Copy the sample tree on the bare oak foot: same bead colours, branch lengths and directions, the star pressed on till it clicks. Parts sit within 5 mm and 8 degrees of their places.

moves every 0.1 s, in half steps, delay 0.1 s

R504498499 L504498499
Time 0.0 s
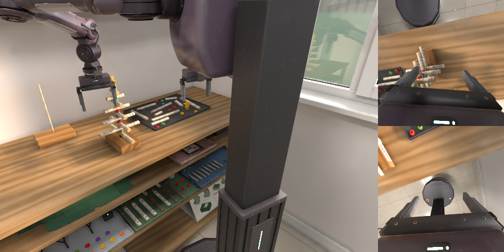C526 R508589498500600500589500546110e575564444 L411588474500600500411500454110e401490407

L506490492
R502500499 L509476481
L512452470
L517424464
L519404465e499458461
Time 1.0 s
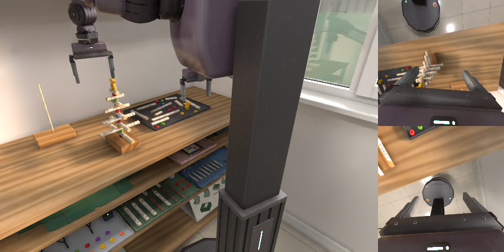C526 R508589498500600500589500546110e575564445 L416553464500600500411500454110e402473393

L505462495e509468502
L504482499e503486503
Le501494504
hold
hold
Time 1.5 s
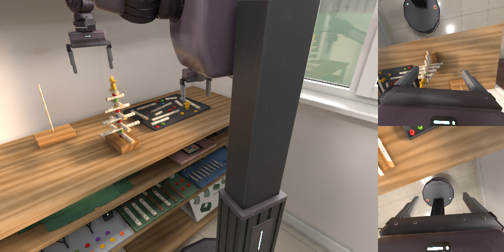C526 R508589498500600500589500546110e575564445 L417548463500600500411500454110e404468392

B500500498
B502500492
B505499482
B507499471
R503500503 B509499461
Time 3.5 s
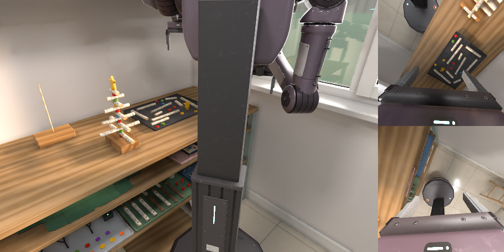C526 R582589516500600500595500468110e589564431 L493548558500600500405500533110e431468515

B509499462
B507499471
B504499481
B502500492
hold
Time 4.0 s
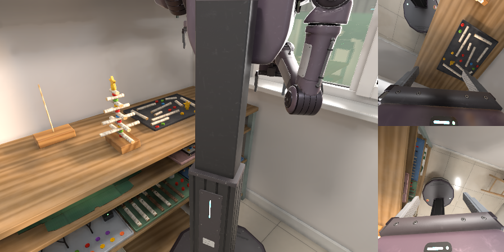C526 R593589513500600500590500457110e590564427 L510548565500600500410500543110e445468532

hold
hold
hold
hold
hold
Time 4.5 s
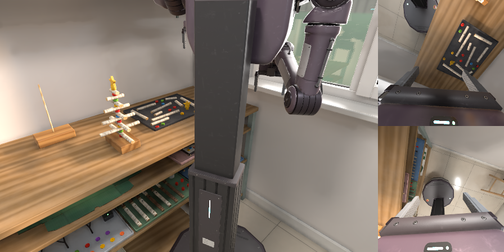C526 R593588513500600500590500457110e590564428 L509548565500600500410500543110e445468532

hold
hold
hold
R501504498 L501504498
R501518498e499518504 L501516498e503516503
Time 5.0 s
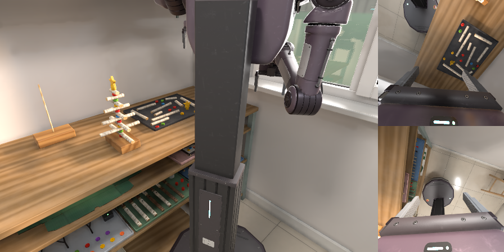C526 R593589513500600500590500457110e590564428 L509548565500600500410500543110e445468532

R501532498e499536504 L501530496e502534501
R501542498e501544504 L501542496e502542501
R501550498e502542499 L501550498e503544503
R501548496e500540500 L501546498e503542503
R501540496e499540502 L501538496e502540501
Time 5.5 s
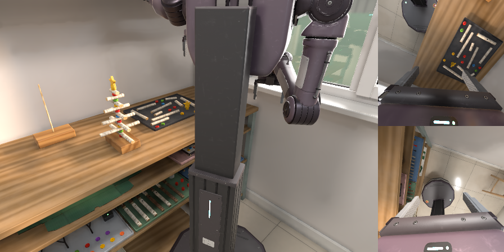C526 R593600513500600500590500457110e591572427 L509559565500600500410500543110e445477533

R499540498e499540504 L501538496e502540501
R501540498e501540504 L501540496e503540503
R501538498e501540504 L501538498e503538503
R501536498e499540504 L501536498e502538501
R499536498e499540504 L501534498e502538501
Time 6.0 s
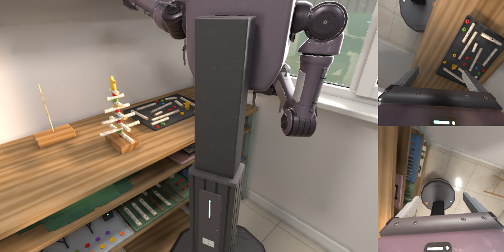C526 R593612513500600500590500457110e591586427 L510571565500600500410500543110e445490533

R499536498e499540504 L501536498e502538501
R501534498e500540506 L501534496e502538501
R501524498e498538509 L501524496e502534499
R501510498e500522506
hold
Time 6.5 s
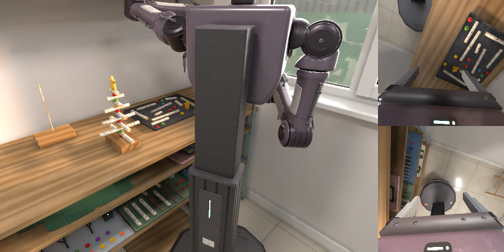C526 R593619513500600500590500457110e590595428 L510579565500600500410500543110e445499532

L501498498
R501502496
hold
L499500498500500500460
L496500501498506501460
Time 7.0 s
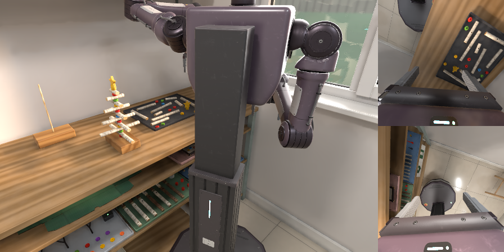C526 R593619513500600500590500457110e590595428 L510579565500600500410500543110e445499532

L488500503497514503460
L484502509495522504500e512490505
L480504512493530504500e516482506
L477508513491534507460e519482509
L477512513492534509460e522486512
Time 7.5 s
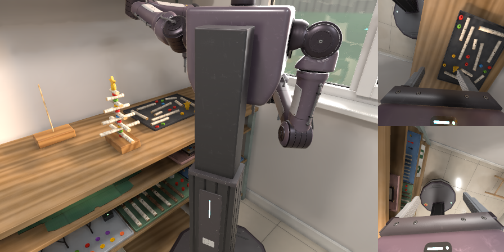C526 R593619513500600500590500457110e590595428 L505580568496600494422500563067e447496533

L477514513492534509465
L477516515492534509500
L479518514495534510500
L479520512495534510500
L479520512495536510500
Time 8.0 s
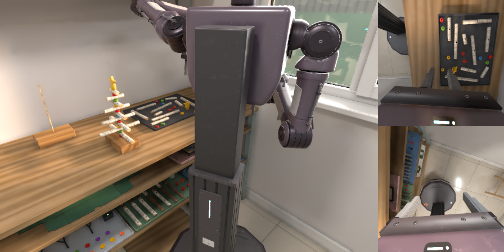C526 R593619513500600500590500457110e590595428 L498585573485598490446500584032e454495537

L479522512495536510500
L481524514497534511500
L481526514497534511500e531492514
L480526512497534511500
L483524513499534511500
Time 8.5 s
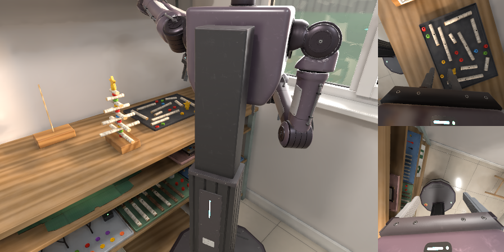C526 R593620513500600500590500457110e590595428 L493593577472596493477500597032e461494541

L483526513499534511500
L481528514501534510500
L480530512501534512500
L482530511501536512500
L485530513501536512500
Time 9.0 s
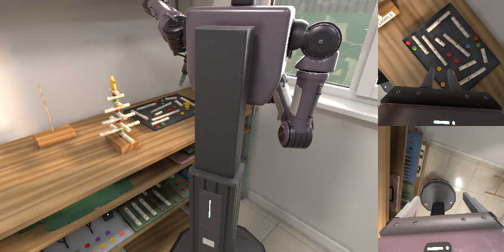C526 R593619513500600500590500457110e590595428 L488600581462592502507500600032e464495543

L483530513503534512500
L483532513505534511500
L482532511505534509500
L482534511505534509500
L483534513505534511500
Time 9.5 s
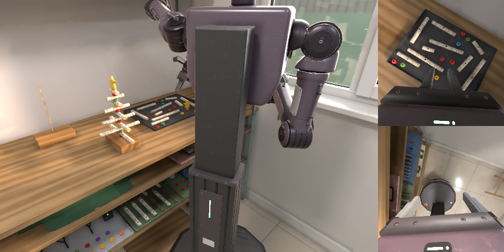C526 R593619513500600500590500457110e590595428 L482610586456587521542500591032e465501545

L484534511507534510500
L484536511507536510500
L485538513507536509500
L483538513509534508500
L482538511509534508500
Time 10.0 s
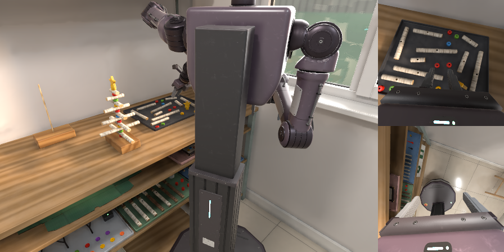C526 R593620513500600500590500457110e590595428 L478621590458581540569500572032e460509545

L484542511508534506500
L484542511510534505500
L484540511510532505500
L486534508507526504500
L490526507507518502500
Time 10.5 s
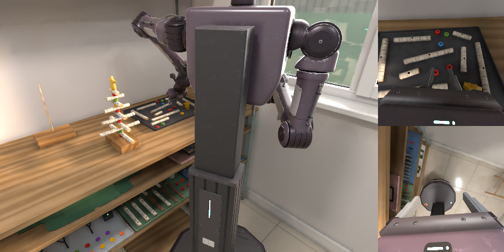C526 R593619513500600500590500457110e590595428 L473633593468575557587500549032e449518540

L493518506504510501500e480520489
L501498498500500500500e502502499
Le510492507
hold
hold
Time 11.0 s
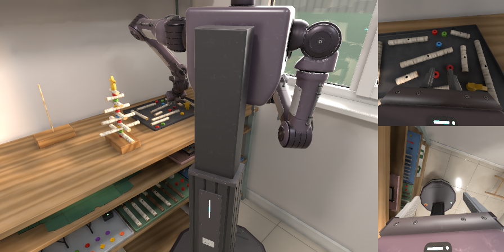C526 R593620513500600500590500457110e590595428 L473634594469575559589500546032e448519539

hold
R499502496
R498520494
R499542488
R500566471
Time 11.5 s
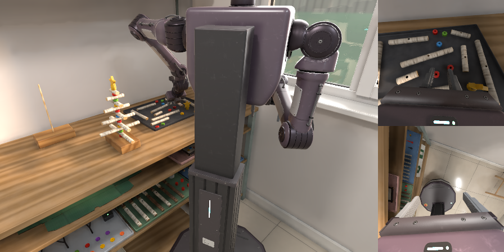C526 R592624512500600500590500457110e591595425 L473634594469575559589500546032e448519539

R501582452
R501578439
R503564437
R504544449
R505524465
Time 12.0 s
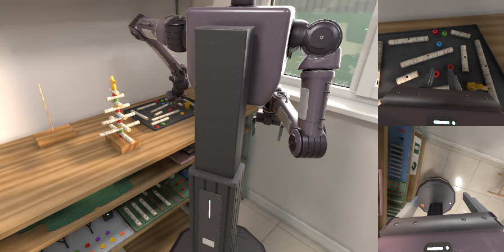C526 R593643498500600500590500457110e593592408 L473634594469575559589500546032e448519539

R503508482
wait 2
R499500498
hold
L495504497
L482516495e491512492
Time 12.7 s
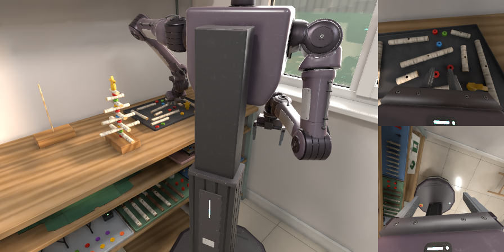C526 R593644496500600500590500457110e593591406 L473634594469575559589500546032e448519539

L477528494502500499500e487522489
L486534496e499528496
L498530499e504528501
L504520499500500500500e505520503
L501508498e502512499
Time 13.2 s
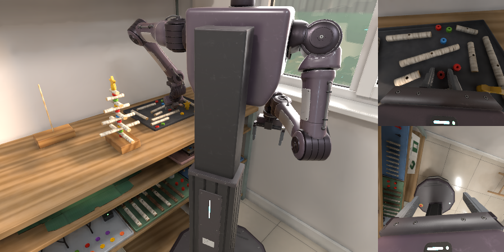C526 R593644496500600500590500457110e593591406 L469642594469574559589500546032e447526538

L501502498e502504501
Le500502500
hold
hold
hold
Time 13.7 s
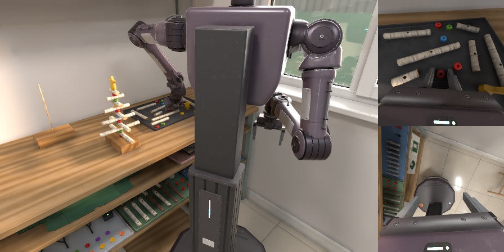C526 R593644496500600500590500457110e593591406 L469643594469574559589500547032e447526537

hold
L501496496
L503494495
L501496496
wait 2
L501498498500500500468
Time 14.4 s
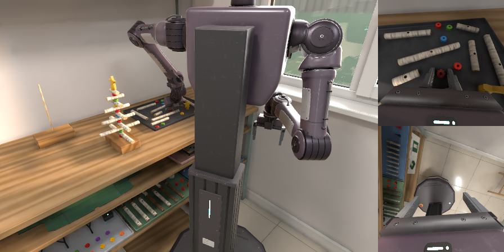C526 R593644496500600500590500457110e593591406 L469643593469574559588500547032e446526537

hold
hold
hold
hold
hold
L501486498
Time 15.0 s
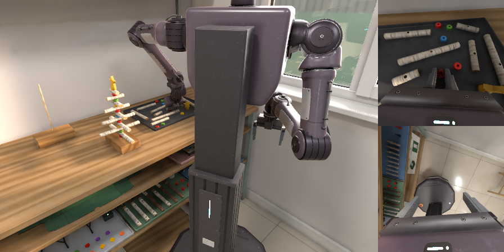C526 R593644496500600500590500457110e593591406 L469643593469574559588500547020e447526537

L501464498e476492480
L493440491500496500500e455492459
L479418483500492500500e436492437
L462408476501486502500e434496429
L447410467501480502500e446492434
